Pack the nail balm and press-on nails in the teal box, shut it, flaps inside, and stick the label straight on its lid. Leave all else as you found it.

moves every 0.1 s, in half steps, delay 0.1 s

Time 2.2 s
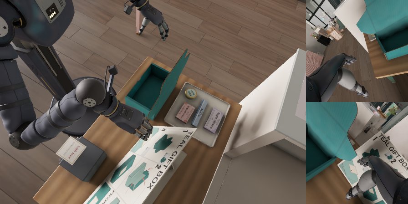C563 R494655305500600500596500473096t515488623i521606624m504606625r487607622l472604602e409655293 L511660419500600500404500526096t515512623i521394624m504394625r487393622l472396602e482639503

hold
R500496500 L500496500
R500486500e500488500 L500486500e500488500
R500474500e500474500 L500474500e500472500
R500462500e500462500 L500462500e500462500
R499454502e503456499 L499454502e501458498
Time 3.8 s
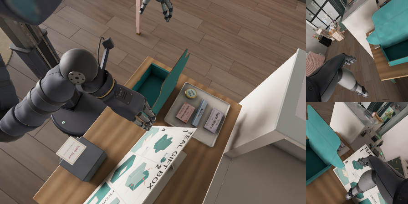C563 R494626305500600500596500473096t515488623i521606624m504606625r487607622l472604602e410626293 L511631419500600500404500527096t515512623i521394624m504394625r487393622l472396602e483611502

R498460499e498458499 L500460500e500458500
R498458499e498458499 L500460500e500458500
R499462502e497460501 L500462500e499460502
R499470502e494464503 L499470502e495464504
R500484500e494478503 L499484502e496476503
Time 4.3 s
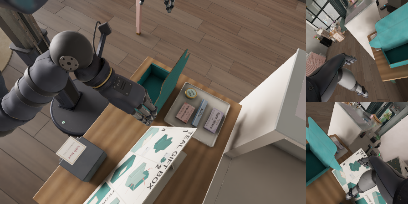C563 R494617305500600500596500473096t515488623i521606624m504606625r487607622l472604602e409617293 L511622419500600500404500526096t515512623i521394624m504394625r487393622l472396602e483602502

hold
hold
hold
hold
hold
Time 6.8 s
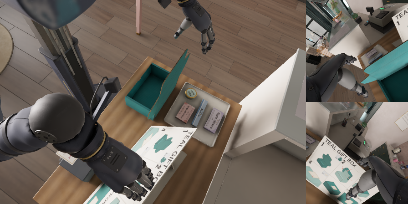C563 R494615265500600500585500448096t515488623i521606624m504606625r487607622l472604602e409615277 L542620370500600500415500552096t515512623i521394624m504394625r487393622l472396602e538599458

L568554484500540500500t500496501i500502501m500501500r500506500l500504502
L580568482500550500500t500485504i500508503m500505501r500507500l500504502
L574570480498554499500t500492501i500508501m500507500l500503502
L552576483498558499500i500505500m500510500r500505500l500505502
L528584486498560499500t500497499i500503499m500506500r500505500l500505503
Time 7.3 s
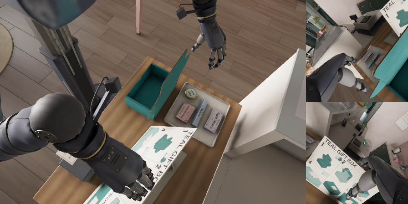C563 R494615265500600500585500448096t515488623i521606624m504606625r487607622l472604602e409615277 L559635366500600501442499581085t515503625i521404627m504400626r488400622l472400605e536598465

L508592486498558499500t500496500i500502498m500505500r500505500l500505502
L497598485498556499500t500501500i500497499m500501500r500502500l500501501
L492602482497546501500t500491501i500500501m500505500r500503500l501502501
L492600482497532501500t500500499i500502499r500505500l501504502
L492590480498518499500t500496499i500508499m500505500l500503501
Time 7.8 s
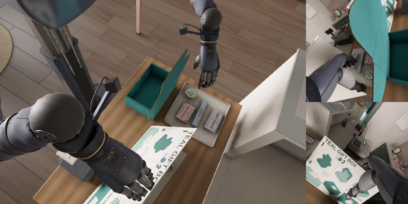C563 R494615265500600500585500448096t515488623i521606624m504606625r487607622l472604602e409615277 L559664361499600500489500599073t515495626i521406627m504409626r488407621l472406608e534605460

L497574480t500502499i500498499m500501499r500502500
L498548487t500503499i500498499m500502500r500501500l500501500
L499524493t500500499i500501500m500501500r500501500
L501508498500500500500t500486500i500511500m500504500
Lt500499500i500502500m499500500
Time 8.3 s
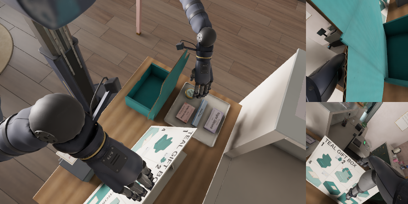C563 R494615265500600500585500448096t515488623i521606624m504606625r487607622l472604602e409615277 L559675358500600500492500600072t515497625i521409626m504411625r488410621l472409608e532610455

Lt500493500i500503500m500502500
Lt500505499i500497499m500498500l500502501
L500506500i500499500m501500500r500501500l500500501
L500536500t500504500i500499500l500501501
L500564500l501500500
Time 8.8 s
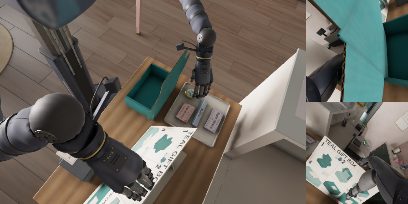C563 R494615265500600500585500448096t515488623i521606624m504606625r487607622l472604602e409615277 L559678358500600500492500600067t515494624i521411626m504412625r488411621l472410609e531611454

L500562500i500501500l500499500e492518482
L500542500l500499500
L500520500m499500500
hold
L500500500
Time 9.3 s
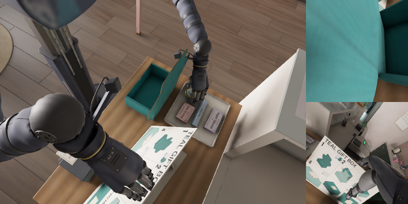C563 R494615265500600500585500448096t515488623i521606624m504606625r487607622l472604602e409615277 L559688358500600500492500600067t515495625i521412626m504412625r488411621l473410609e530614451

Lt500497500i500503500m500504500r500504500l500504500
Lt500489500i500511500m500512500r500512500l500512500
Li500511500m500512500r500512500l500512500
Lt500490500i500510500m500505500r500505500l500505500
Lt500502500r500504500l500503500
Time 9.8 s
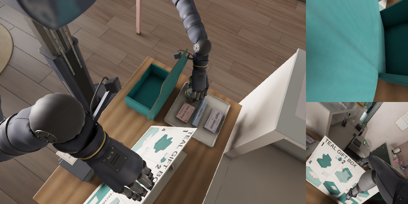C563 R494615265500600500585500448096t515488623i521606624m504606625r487607622l472604602e409615277 L559688358500600500492500600050t515487625i521422626m504422626r488422622l473421609e530614451

Lt500490498i500505499m500503499r500504500l500504500
Lt502476495i500511498m501507498l500504500
Lt503465491i500516497m501510498r500503500
Li499517497
Lt502467491i499520495m500514497r500504500l500503500
Lt502470492i499520496
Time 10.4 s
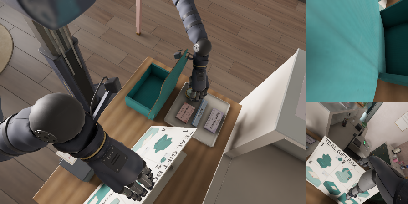C563 R494615265500600500585500448096t515488623i521606624m504606625r487607622l472604602e409615277 L559688358500600500492500600046t516483624i522422626m504422625r488427622l473425609e530614451

Lt502472493i499519496m500513497
Lt501475494i499516497m501511497
L499494502t501480496i499513498m501510498
L500466504t500482497i500512498m501509498
L503436511t500483497i500511498
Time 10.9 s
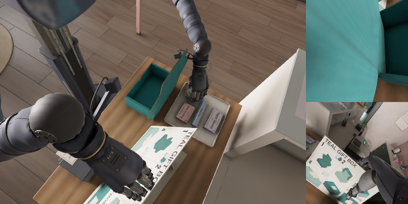C563 R494615265500600500585500448096t515488623i521606624m504606625r487607622l472604602e409615277 L559687358500600500492500600046t516484624i521423625m504422625r488430622l473428609e530613452

L512426541t500484498m500508499
L519430571500498500500i499510499
L521440588500494500500t501481497i499511499
L515452594500490500500t501479496m500508498
L503464601500484500500t501480497i499511498
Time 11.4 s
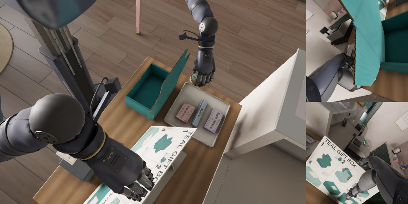C563 R494615265500600500585500448096t515488623i521606624m504606625r487607622l472604602e409615277 L563670374501600500489500599047t516485624i521424626m504423626r488430622l473428609e530602471

L488476603502480501500t501482497i499510498
L466482598501480503500
L447482587499480502500t500483497
L424484566500480500500t500482497
L407486539502480501500
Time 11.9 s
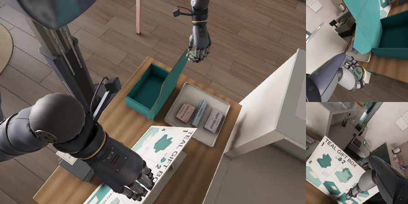C563 R494615265500600500585500448096t515488623i521606624m504606625r487607622l472604602e409615277 L557664397500600500473500596047t516485624i521424626m503423626r488430622l473428609e523590491

L401490499502480501500
L403494464502482501500
L416500437499486502500e497566471
L430506422499488502500e500588448
L444510409500492500500
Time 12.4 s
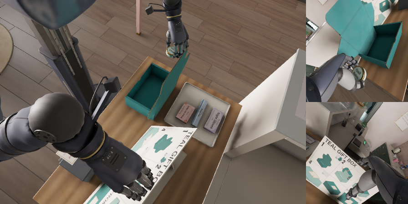C563 R494615265500600500585500448096t515488623i521606624m504606625r487607622l472604602e409615277 L530662393500600500456500590047t516485624i521424625m503423626r488430622l473428609e517598492

L453510405500494500500
L463508412500496500500
L472508426
L481506451
L490504476500498500500t500481497m501508498
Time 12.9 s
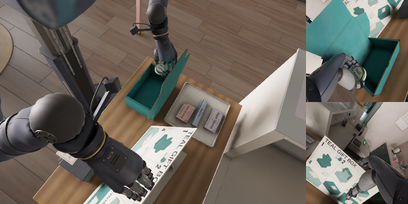C563 R494615265500600500585500448096t515488623i521606624m504606625r487607622l472604602e409615277 L520664372500600500452500588047t516485624i521424625m503423626r488430622l473428609e517616474

L497500494
hold
hold
hold
L500542500
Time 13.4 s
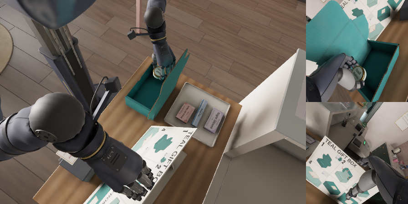C563 R494615265500600500585500448096t515488623i521606624m504606625r487607622l472604602e409615277 L519664369500600500451500587047t515485624i521424625m504423626r488430622l473428609e516619471

L499582502
L496598503
L496588503e480518496
L499566502
L500540500t499486498i500508499m501506498
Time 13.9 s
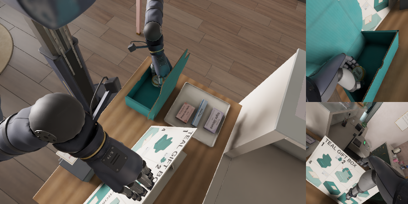C563 R494615265500600500585500448096t515488623i521606624m504606625r487607622l472604602e409615277 L519685369499600500451499587047t515485624i521424625m504423626r488430622l473428609e511624470

L500518500t500495500i500503500m500502500
Lt500501500i500499500m500499500r500499500l500499500
Lt500502500i500498500m500498500r500497500l500497500
Lt500503500i500496500m500497500r500496500l500496500
Lt500504500i500496500m500496500r500495500l500495500
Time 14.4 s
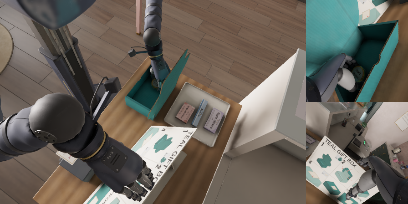C563 R494615265500600500585500448096t515488623i521606624m504606625r487607622l472604602e409615277 L519688369499600500451500587050t515487625i521422626m504422626r488429622l473427609e510624470

Lt500507500i500492500m500492500r500487500l500486500
Lt500504500m500494500r500487500
hold
hold
hold
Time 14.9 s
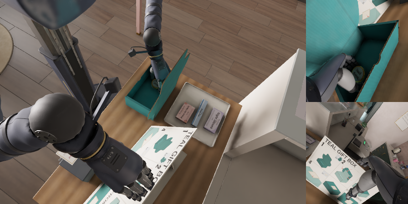C563 R494615265500600500585500448096t515488623i521606624m504606625r487607622l472604602e409615277 L519688369500600500451500587064t515493625i521414626m504414626r488414622l472412609e510624470

hold
L500458500
L500414500
L500394504
L503404515t500501500i500499500m500499500r500499500l500499500
L514434546
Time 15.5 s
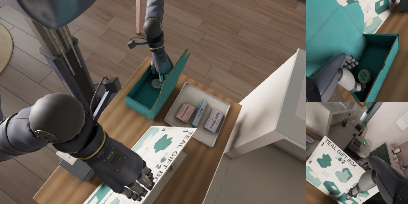C563 R494615265500600500585500448096t515488623i521606624m504606625r487607622l472604602e409615277 L519674370500600500451500587064t515493625i521413626m504414626r488413622l472411609e513621472

L524466578t500502500i500498500m500498500r500498500l500498500
L531484596t500501500r500498500e507412590
L539490598t500502500i500498500m500497500r500497500l500498499e505400584
L549490592t500502500i500498500l500497499
L560488579t500504500i500496500m500496500r500496500l500495498
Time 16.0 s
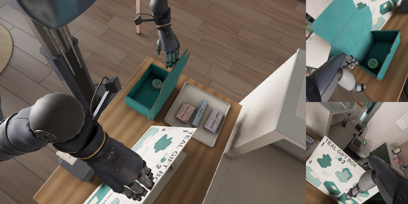C563 R494615265500600500585500448096t515488623i521606624m504606625r487607622l472604602e409615277 L525663389500600500451500587068t515495625i521411626m504412626r488411622l473411609e516602490

L575490563
L587494542500504500500t500505500i500496500m500496500r500495500l499495498
L594504511500514500500i500497500m500496500l499495498
L594514480501526498500t500505500i500496500m500495500r500495500l499494497
L583518451500540500500i500496500
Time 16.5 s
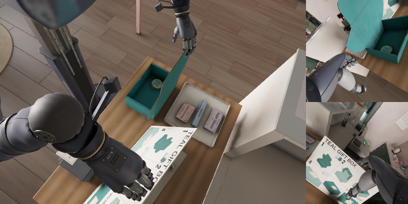C563 R494615265500600500585500448096t515488623i521606624m504606625r487607622l472604602e409615277 L546662403500600500456500590080t515501625i521406626m504406626r488405622l473407608e518585498

L570520433500550500500t500504500i500496500m500496500r500496500l500495498
L558518420500554500500i500497500r500497500l499495498
L550514411500554500500t500504500i500496500m500496500r500496500l499494497
L536510403499550497500
L521508400499544497500t500503499i500497499m501496499r500496500l500496498
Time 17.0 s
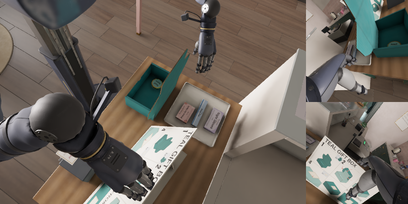C563 R494615265500600500585500448096t515488623i521606624m504606625r487607622l472604602e409615277 L566667383499600500502500600093t515508624i521399626m503400626r487399622l472401605e532600470

L505508401500538500500
L490508400500534500500t500503499i500498499m500497499r500497500l500496498
L473510402499530497500m500498500
L462514405499528497500t500501500
L455518410501526498500t500501500i500499500m500499501r500499500l500499499e498508410
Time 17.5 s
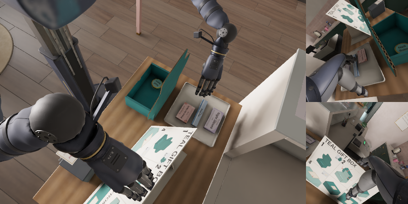C563 R494615265500600500585500448096t515488623i521606624m504606625r487607622l472604602e409615277 L565669358499600500533500595096t515511623i521396625m504396625r487395622l472397603e536606446

L450522415500522500500r500500499e493506415
L451522426500520500500t501501500i500499500m500499500r500499500
L458518439498518499500
L472512460498512499500
L484508480l499496498
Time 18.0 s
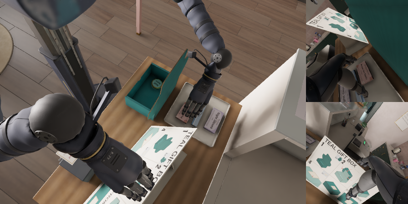C563 R494615265500600500585500448096t515488623i521606624m504606625r487607622l472604602e409615277 L553675337500600500552500586096t515512623i521394624m504394625r487393622l473399604e534608424

L494502494500502500500
L498500499
hold
hold
L501536498
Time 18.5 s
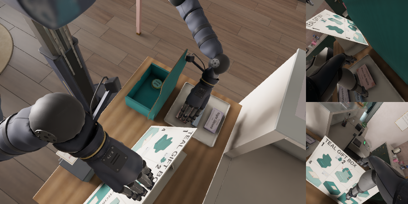C563 R494615265500600500585500448096t515488623i521606624m504606625r487607622l472604602e409615277 L551676334500600500554500584096t516512623i521395624m504394625r487393622l472395602e533608421

L503568499
L502566501
L502542501
L500520500
hold
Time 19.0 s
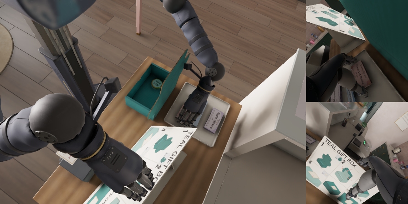C563 R494615265500600500585500448096t515488623i521606624m504606625r487607622l472604602e409615277 L551688334500600500554500584096t516512623i521395624m504394625r487393622l472395602e529612415

L500500500
Lt499496501i500504501m500504500r500504500l500503502
Lt499489501i500512501m500512500r500512500l500509505
Lt499492501i500513501m500512500
Lt500494500i500504500m500505500r500509500l500505502
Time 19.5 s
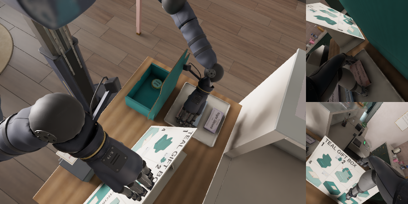C563 R494615265500600500585500448096t515488623i521606624m504606625r487607622l472604602e409615277 L551689334500600500554500584093t515508624i521400626m504399625r487398622l472399604e528612414

Lt500493501i500501500r500505500l501504502
Lt501477502i499507501m500503500r500501500
Lt501465501i499516502m500508500r500503500
Lt501461499i499519501m500510500r501505500
Lt500463498i500522501m500512500l500501501
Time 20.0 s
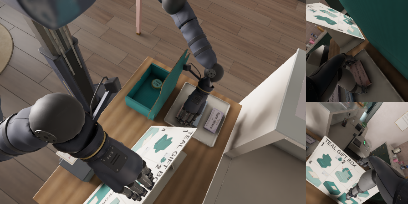C563 R494615265500600500585500448096t515488623i521606624m504606625r487607622l472604602e409615277 L551689334500600500554500584083t516502625i521403625m504403625r487403621l473406608e528612414

Lr501506501
Lt499464498r500507501
hold
hold
L500466500r501506500
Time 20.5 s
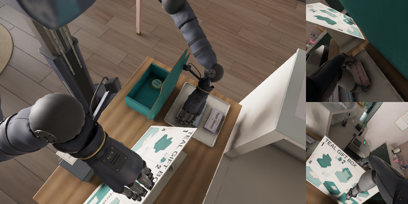C563 R494615265500600500585500448096t515488623i521606624m504606625r487607622l472604602e409615277 L551689334500600500554500584082t516502625i521404626m504404625r487404622l473409609e528612414

L502432501
L507410499e536466535
L508402498
L512396495500498500500
L510396494
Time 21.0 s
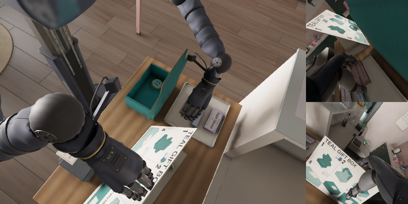C563 R494615265500600500585500448096t515488623i521606624m504606625r487607622l472604602e409615277 L552671333500600500554500584082t516501625i521404626m504404625r487404621l473409609e535606421

L508396498
L504396502
L499398506e523456517
L492398511
L482400517t498464498m501511500
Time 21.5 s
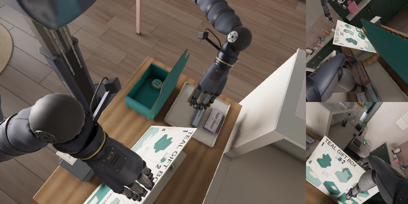C563 R494615265500600500585500448096t515488623i521606624m504606625r487607622l472604602e409615277 L554640334501600500553500585082t515501625i521404626m504404625r487404621l473409609e543593427

L472404523
L462412534
L452420540502498501500
L440434549e508476552
L431448554499498502500e506480557
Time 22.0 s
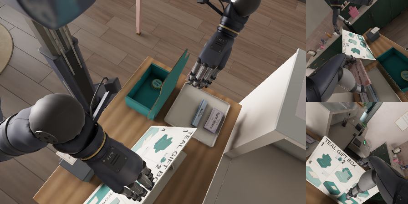C563 R494615265500600500585500448096t515488623i521606624m504606625r487607622l472604602e409615277 L545618341501600500553500585082t514501625i521404626m504404625r488403621l473409609e545587435

L423468559499498502500
L419488559501496503500
L416512555502494501500t501464498i499520501r500507501
L417532549502494501500
L426554537499494502500
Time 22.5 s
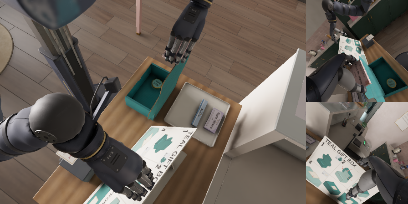C563 R494615265500600500585500448096t515488623i521606624m504606625r487607622l472604602e409615277 L525612356501600500550500587082t514501625i521404626m504404625r488403621l473409609e545586451

L435572524499492502500
L448586508502492501500
L460594499502492501500
L469598490499494502500
L476598485500494500500
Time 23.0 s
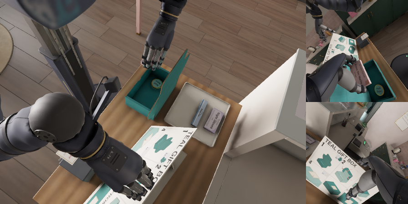C563 R494615265500600500585500448096t515488623i521606624m504606625r487607622l472604602e409615277 L508632361500600501543499590082t514501625i521404626m504404625r487404621l473409609e540596457

L483600482500492500500
L491598479498492499500
L494588481498494499500
L495572484498496499500e484526487
L497548489e491516491
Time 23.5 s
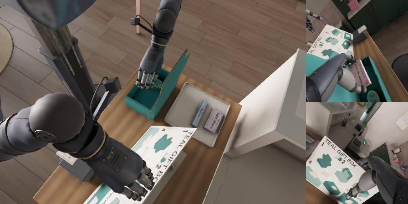C563 R494615265500600500585500448096t515488623i521606624m504606625r487607622l472604602e409615277 L504660356500600500537500593082t514501625i521404626m504404625r487404621l473409609e532610454

L499524493500498500500t502464498m500512500
L499508497
hold
L500498500498500499500
hold
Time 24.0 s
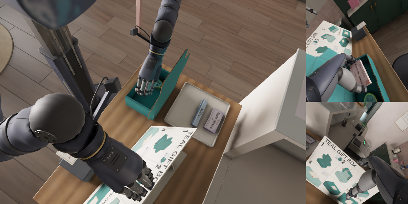C563 R494615265500600500585500448096t515488623i521606624m504606625r487607622l472604602e409615277 L504665354500600501536500593082t516502625i521404626m504404625r487404622l473409609e531611453

hold
Rt500504501i500496501m500496500r500496500l500497502 L500542500
Rt500512501i500488501m500488500r500488500l500491505 L500582500
Rt500511501i500487501m500488500r500488500 L499596502
Rt500513500i500488500m500488500r500488500l501491504 L498588499t499464498i500521501
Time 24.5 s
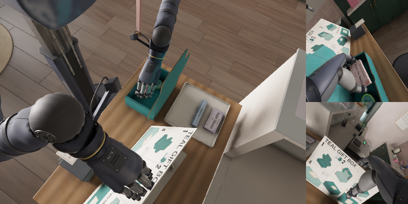C563 R494615265500600500585500448093t515493624i521600626m504602625r488602622l472601604e409615277 L504673354500600500536500593082t516502625i521404626m504404625r487404622l473409609e529614453

Rt500512500i500489500m500488500r500488500l501490503 L500566500
Rt500512500i500489500m500488500r500488500l500490502 L500542500t499473500i500516501m500508500r500505501l500499500
Rt500512500i500489500m500488500r500488500l500492501 L500520500t500491501i500505501m500503500r500502500
Rt500505500i500499500m500499500r500495500l500495500 Lt500501500i500499500m500499500r500499500
Rt501515498i500494499m500497499r500496500l500495500 Lt500502500i500498500m500498500r500498500l500498499
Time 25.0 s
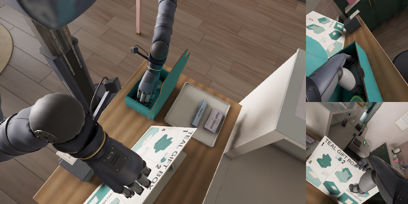C563 R494615265500600500585500448055t515512624i521581626m504582625r488582622l472585609e409615277 L504689354500600500536500593083t515502625i521404626m504404625r487404622l473408608e525619451

Rt500503500i500497500m500496500r500498500l500496500 Lt500502500i500497500m500497500r500496500l500497499
Rt500509499i500492499m500494499l500497500 Lt500502500i500499501m500496500r500496500l500496498
Rt499496500i500499500m500498500 Lt500504500i500495500m500495500r500494500l500490495
Rt500496500i500501500m500499500r500499500
Rt500495501 Ll499493497
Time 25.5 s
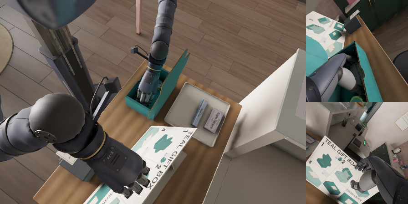C563 R494615265500600500585500448040t515520624i521575625m504577625r488578622l473579609e409615277 L504689354500600500536500593095t515508624i521398625m504398625r487397622l473403606e525619451

Lm500499500l499496498
hold
hold
L500454500
L499406502500498500500i500499500r500501500
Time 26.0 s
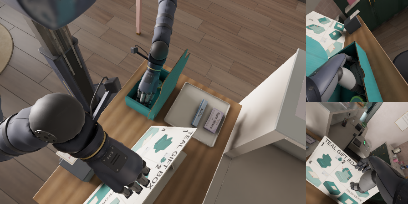C563 R494615265500600500585500448045t515517625i521577625m504577625r488577622l473579609e409615277 L504689354500600500536500593096t515510624i521398626m504396625r487396622l472398603e525619451

L501388507499496502500
L501396519498490504500t500496501i500502500m500504500r500504500l500502501
L502416551494472511500i500504500r500504500
L509438582489454517500t500494501i500505500m500505500r500504500l500505503
L525450593486444522500t499495500i500504500m500505500r500505500l500505503
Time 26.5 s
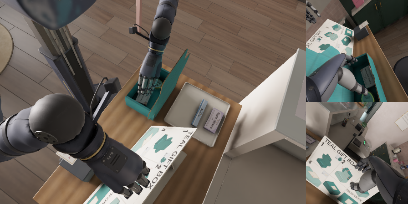C563 R494616265500600500585500448045t515517625i521577625m504577625r488577622l473579609e409615277 L504663359497600497526504597092t516507624i521400626m504399625r487399622l472399604e529611461

L546452588484442521500t499492500i500504500m500508500r500508500l500506503
L563454577484440521500t499495500i500504500m500505500r500505500l500503501
L575456567486440522500t500494500i500508500m500508500r500507500l500505502
L582456562486442522500t500492500i500509500m500505500l500505502
L582456562486442522500t500494500m500508500r500508500l500506501
